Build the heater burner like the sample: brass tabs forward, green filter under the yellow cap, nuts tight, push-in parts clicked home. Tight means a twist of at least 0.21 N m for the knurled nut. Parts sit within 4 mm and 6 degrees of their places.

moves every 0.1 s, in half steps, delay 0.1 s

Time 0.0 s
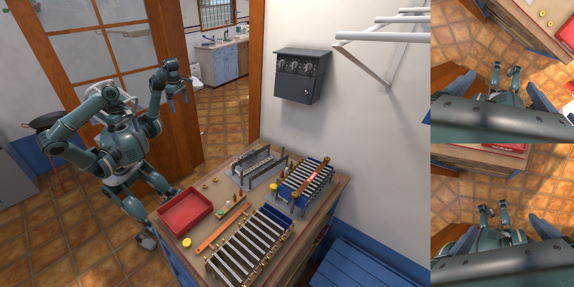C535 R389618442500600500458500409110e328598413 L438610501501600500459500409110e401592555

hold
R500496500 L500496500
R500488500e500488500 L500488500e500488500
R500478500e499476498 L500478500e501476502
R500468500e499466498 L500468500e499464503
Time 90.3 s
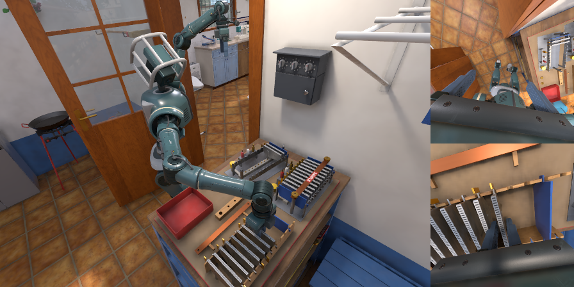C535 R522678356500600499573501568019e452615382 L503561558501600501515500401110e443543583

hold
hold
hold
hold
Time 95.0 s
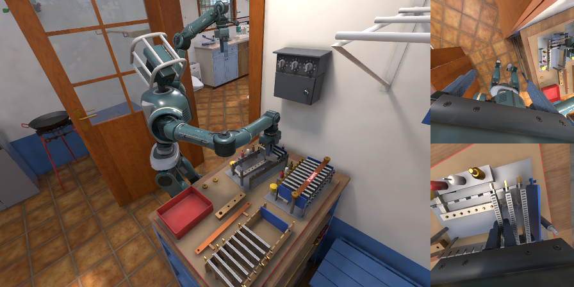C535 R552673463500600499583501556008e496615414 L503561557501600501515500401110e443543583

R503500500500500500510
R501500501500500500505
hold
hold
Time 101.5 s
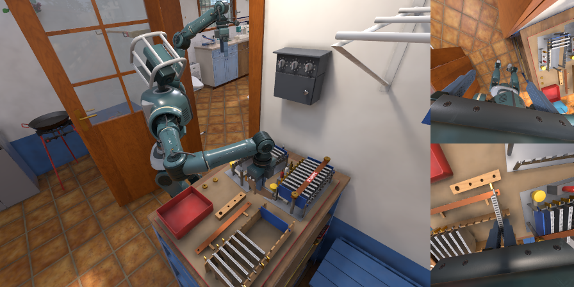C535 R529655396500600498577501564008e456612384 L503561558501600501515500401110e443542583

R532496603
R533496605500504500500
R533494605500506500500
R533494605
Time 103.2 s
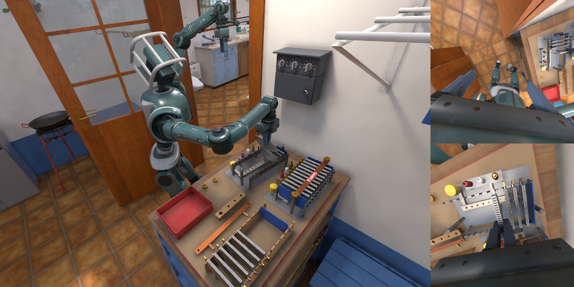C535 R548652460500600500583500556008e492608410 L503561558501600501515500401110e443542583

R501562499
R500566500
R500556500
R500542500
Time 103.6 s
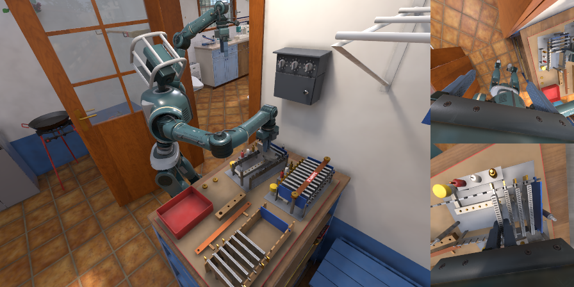C535 R548666459500600499583500556008e492614409 L503561558501600500515500401110e443542583

R500530500
R501520499
R503510500
hold
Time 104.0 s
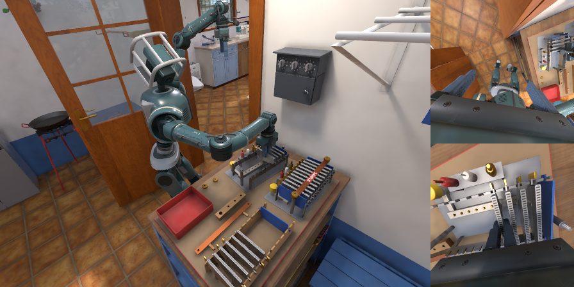C535 R548672459500600500583500556008e492616409 L503561557501600501515500401110e443542583

R501500501
hold
R501500501500500500510
R501500501500500500505
hold
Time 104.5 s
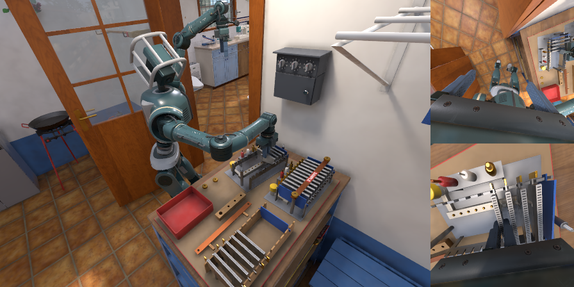C535 R548672459500600500583500556015e492616409 L503561558501600501515500401110e443542583

hold
hold
hold
R499478499
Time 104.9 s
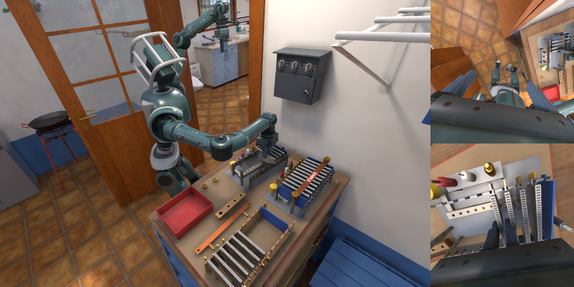C535 R548673460500600500583500556013e492616409 L503561558501600500515500401110e443542583

R499454496
R494434486
R487430467500498500506
R478454440
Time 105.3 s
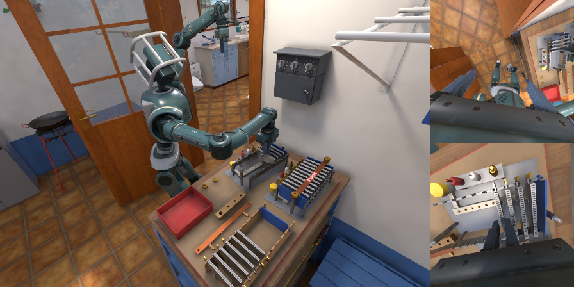C535 R547662457500600500583500556013e490611407 L503561558501600500515500401110e443542583

R471484416499498501500
R467502404499496501500
R467510404500496500500e434500447
R465512405500496500500
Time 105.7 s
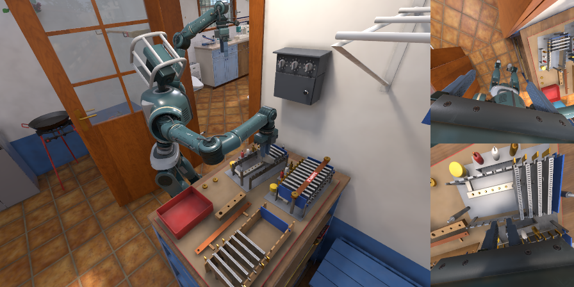C535 R542658441500600499581501558019e481611398 L503561557500600500515500401110e443542583

R465510405500496500500
R467512404501496501500
R467512404501496501500
R467510404500496500500
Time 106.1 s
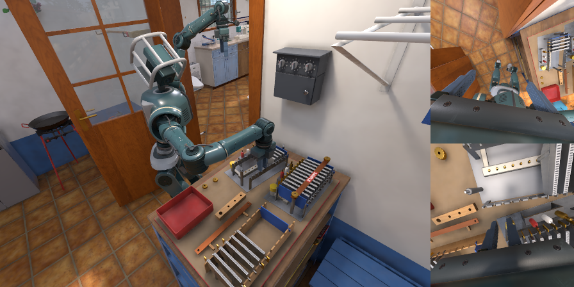C535 R534661417500600500579500561019e464613387 L503561558500600500515500401110e443543583

R467510404
R467512404500498500500
R465512402500496500500
R467510404
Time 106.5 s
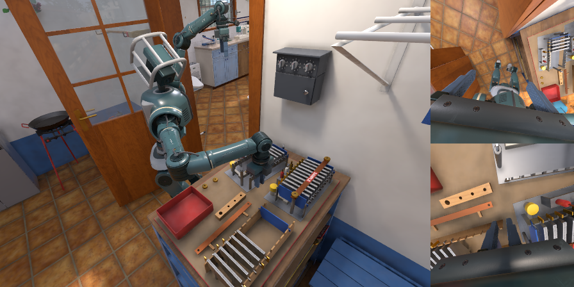C535 R527663396500600500578500563019e452613382 L503561558501600500515500401110e443543583

R468510405499496499500
R467512404499496499500
R467512404500496500500
R467510404500496500500
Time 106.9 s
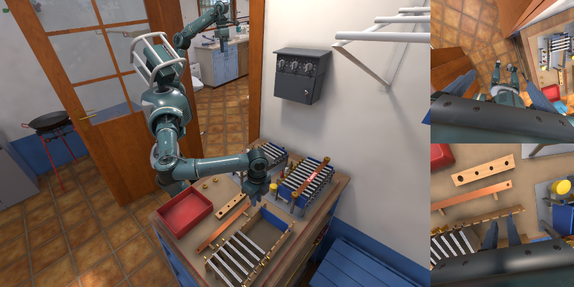C535 R520665374500600500576500565019e444613380 L503561558501600500515500401110e443543583

R467510407500496500500
R469510412
R472510421497498500500
R479508439497496500500
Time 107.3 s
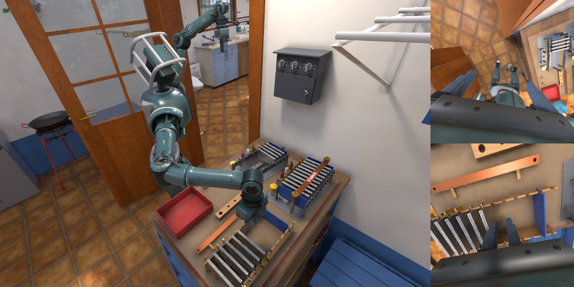C535 R513668354500600500574500567019e443613380 L503561558501600500515500401110e443543583

R486504458
R494502480500500500500
hold
R500500500
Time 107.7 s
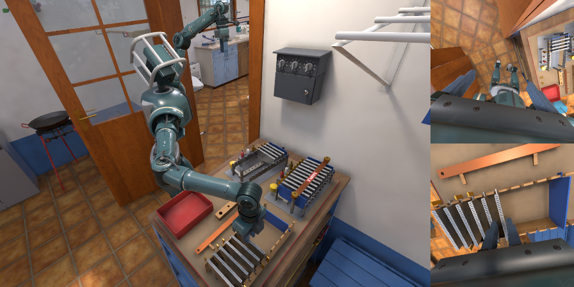C535 R511668346500600500573500568019e444613380 L503561558501600500515500401110e443543583

hold
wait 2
R503516500
R504532499
R504538499
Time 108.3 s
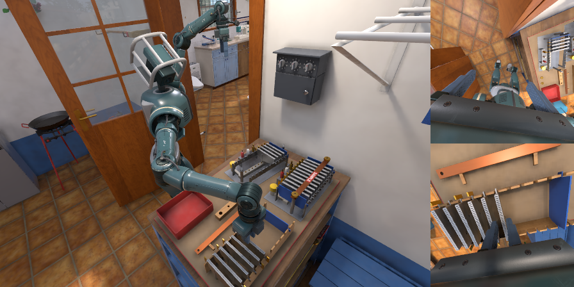C535 R511671346500600500573501568019e444614380 L503561558501600500515500401110e443543583

R503536500
R500526500
R500516500
hold
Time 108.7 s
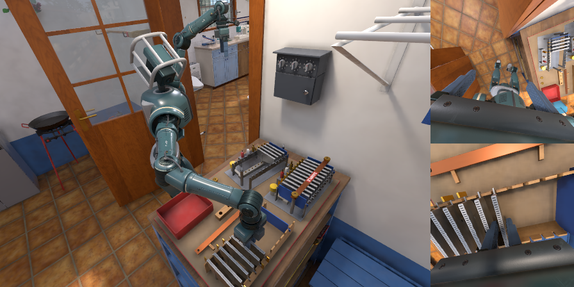C535 R511678346500600500573501568019e445614381 L503561558501600500515500401110e443543583

hold
R500500500499500499481
hold
hold
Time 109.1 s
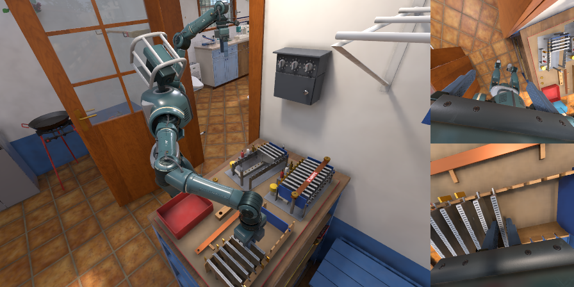C535 R511678346500600499573500568010e444614380 L503561558501600500515500401110e443543583

hold
hold
hold
R500478500
R500450500500498500500
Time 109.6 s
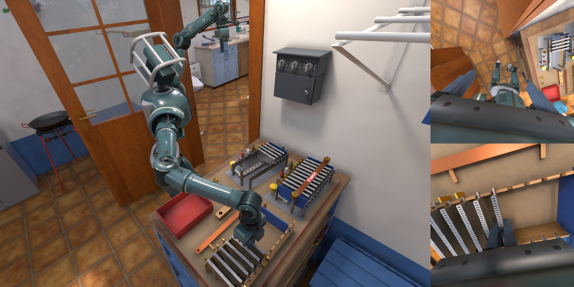C535 R511678346500600499573501568008e444614380 L503561558501600501515500401110e443543583

R500424506500494500500
R503412517501488501500
R513426544499466501500
R522452574499442501500
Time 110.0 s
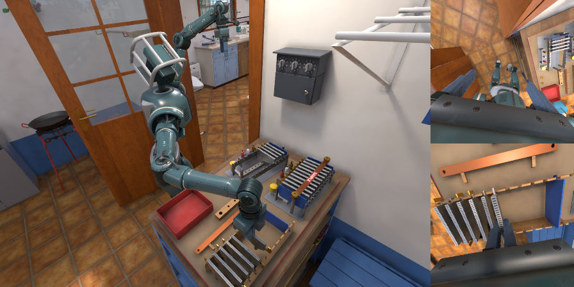C535 R512661349500600499568500574008e444613380 L503561558501600501515500401110e443543583

R526474589500430500500
R531488596501426499500
R529496598500424500500
R529496598501424501500
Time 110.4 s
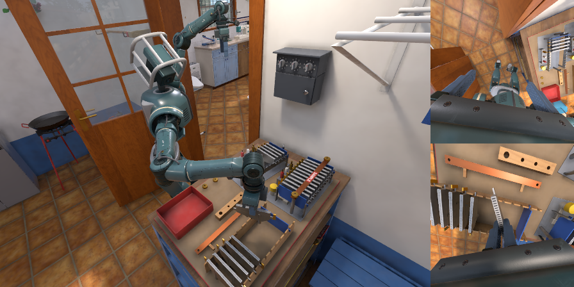C535 R518656369501600499520501598008e444613380 L503561558501600501515500401110e443543583

R531496596501426501500
R531496596500424500500
R529496598501424499500e535496507
R529496598501426499500e541492510 Le497494506
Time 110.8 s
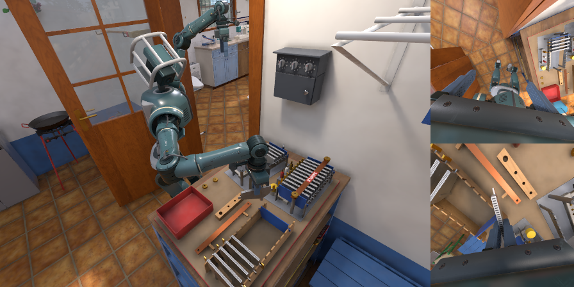C535 R524655390500600499463501593008e451613382 L503561558500600501515500401110e443542583

R529496598500424500500e548492514
R531494596500424500500e554494517 Le501506496
R531496596501424501500
R531494596500426500500
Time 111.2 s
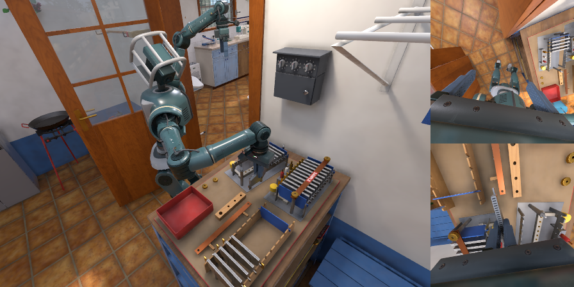C535 R530654412500600499418501558008e462611386 L503561558501600500515500401110e443542583

R531494596500424500500
R531494596500424500500
R529496595500424500500
R529496595500426500500
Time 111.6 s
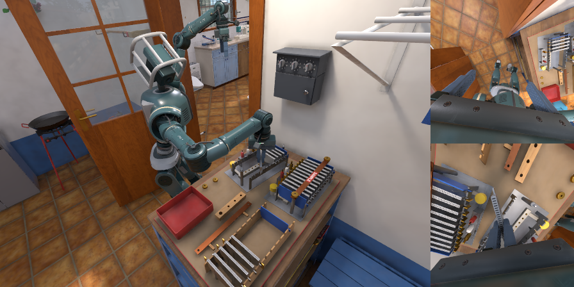C535 R536653433500600499400500503008e476611394 L503561558501600501515500401110e443542583

R528496591500430500500e556490546
R526496584500434500500 Le500500500
R521496564500448500500
R513498544501466499500
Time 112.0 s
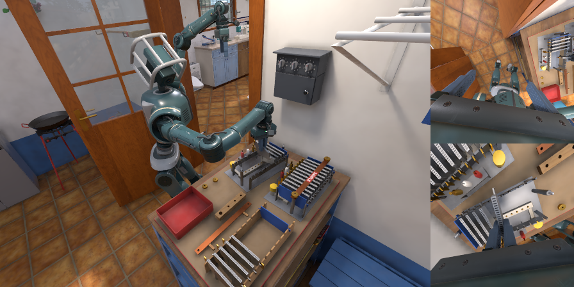C535 R541653451500600499409499458008e485609402 L503561558500600501515501401110e443543583

R507500521501484499500
hold
hold
hold
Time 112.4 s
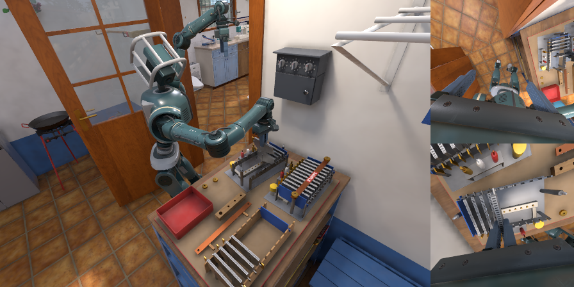C535 R543652457501600499417500444008e489608406 L503561558501600500515500401110e443542583

hold
R497522500500500503500
R496546499
R499562499
R501566499
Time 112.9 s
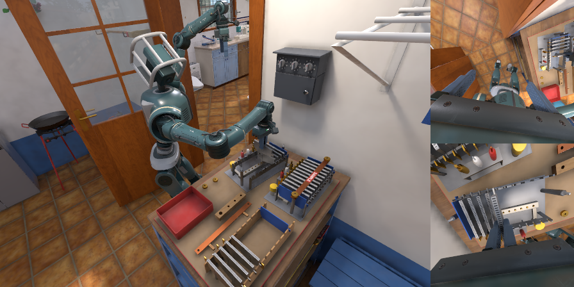C535 R543657457499600499417499444008e489610405 L503561558501600500515500401110e443542583

R500556500
R500542500
R500530500
R500520500
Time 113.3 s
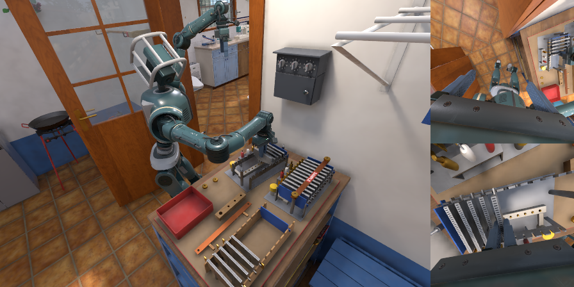C535 R542670456499600499417499444008e488615405 L503561558501600500515500401110e443542583

R501510499
hold
R500500500
hold
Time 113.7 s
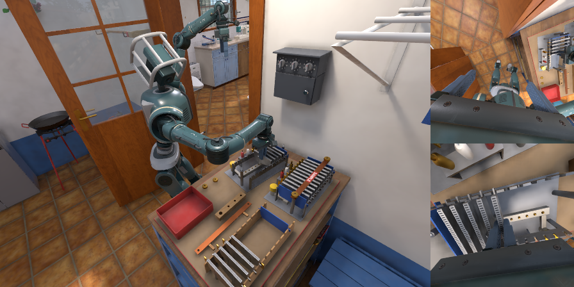C535 R543672456499600500417499444008e488616405 L503561558501600501515500401110e443542583

R500500500500500500510
R500500500500500500505
hold
hold
hold
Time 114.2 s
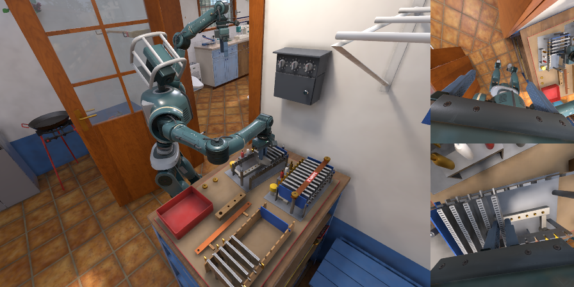C535 R543672456499600500417499444013e488616405 L503561558501600500515500401110e443542583

hold
R500478500
R499454499500502500500
R493434484500512500500
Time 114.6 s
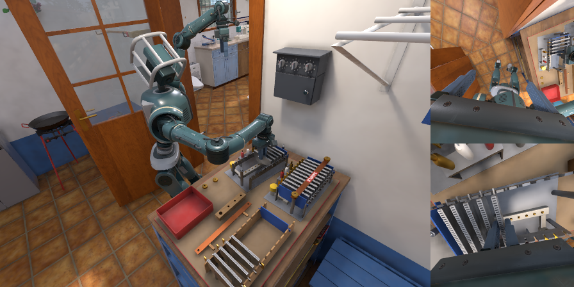C535 R543669456499600500417499444013e488614405 L503561558500600501515500401110e443542583

R486430466500526500506
R478454438500548500500
R471484414500564500500
R467504401501572501500
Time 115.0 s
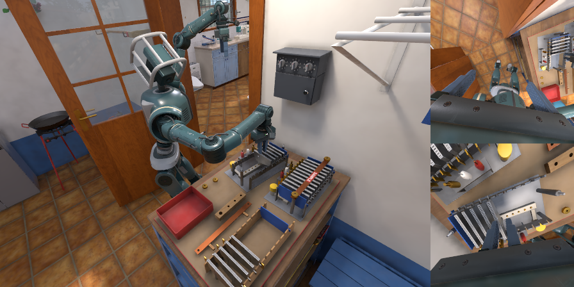C535 R540658449500600500408500462019e484611400 L503561558501600500515500401110e443542583

R467510401501574501500
R468512402500574500500
R467512404500574500500
R467512404500574500500
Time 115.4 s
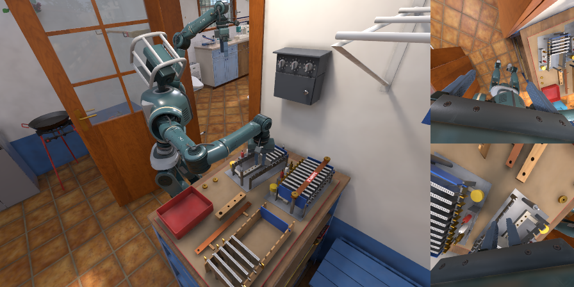C535 R532659424500600501403500524019e465613387 L503561558500600500515500401110e443542583

R467512404499572501500
R468512402499574501500
R469512404500574500500
R468512402500574500500
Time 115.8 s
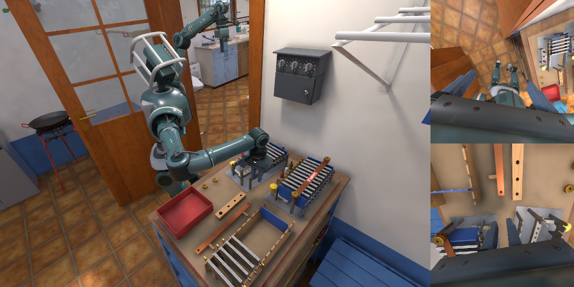C535 R526662403500600501431500572019e452613382 L503561558500600500515500401110e443542583

R467512401500572500500
R468510402500572500500
R467510404499572501500
R467512404499574501500
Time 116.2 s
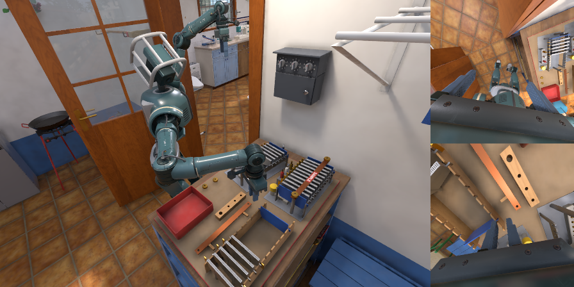C535 R519664381500600501480499598019e442613380 L503561558501600500515500401110e443542583

R468512402500574500500
R469512404500572500500
R468510405500572500500
R469510409500568500500
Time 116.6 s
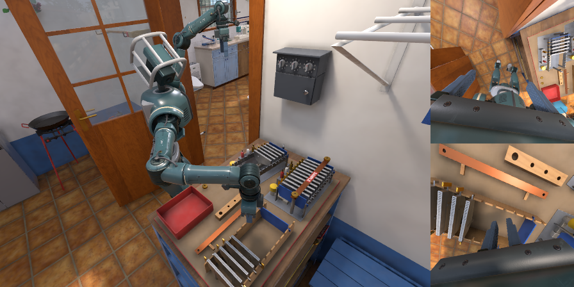C535 R512667359500600501535499594019e439613380 L503561558501600500515500401110e443542583

R474510416499562501500
R480508438499548501500
R487506459500530500500
R493502479500514500500
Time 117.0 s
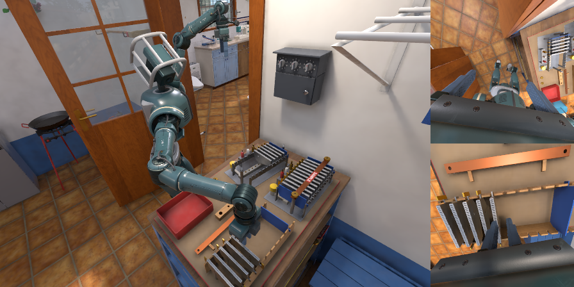C535 R507669343500600500570500571019e441613380 L503561557501600500515500401110e443542583

hold
hold
hold
R499516499499500501500
